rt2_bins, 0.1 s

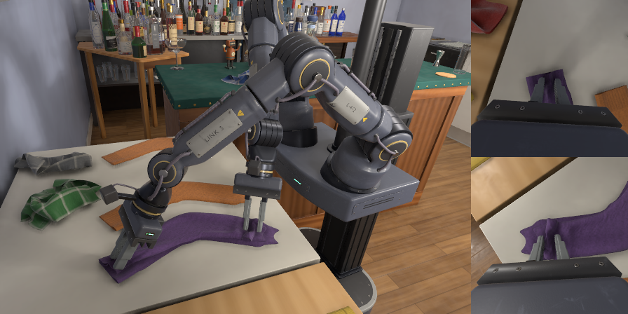R 401 197 799, 26 39 -88, 83 -56 0, 22. L 705 185 800, 53 5 -85, 10 -99 1, 20. Base. Camera 685 681 1301, -37 -79 -49, -91 40 4

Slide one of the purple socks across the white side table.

0 127 129 128 128 128 128 186 128 128 128 128 128 128 193 128 128 128
